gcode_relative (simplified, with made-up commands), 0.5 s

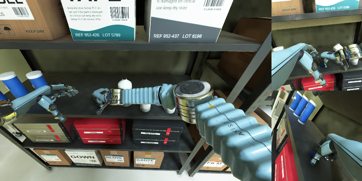R 580 276 30, 10 11 -99, 64 76 15, 23, tips 17 54 128, 16 119 127, 7 69 81, -9 63 70, -21 61 61. L 412 309 187, 20 -54 -82, -98 -18 -12, 108, tips 16 -23 126, 25 -155 127, 6 -155 127, -11 -156 122, -28 -156 103. Camera 122 10 493, 80 8 -60, 10 -99 0

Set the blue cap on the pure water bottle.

T1 G91 G1 X0.3 Y0.2 Z-0.8 A0.0 B0.0 C0.0 S13.0
T1 M100 (thumb) 0.4 4.1 -0.6
T1 M100 (index) 0.0 -4.0 0.0
T1 M100 (middle) -0.4 0.2 2.2
T1 M100 (ring) 0.5 0.2 0.9
T1 M100 (little) 0.1 0.0 1.1
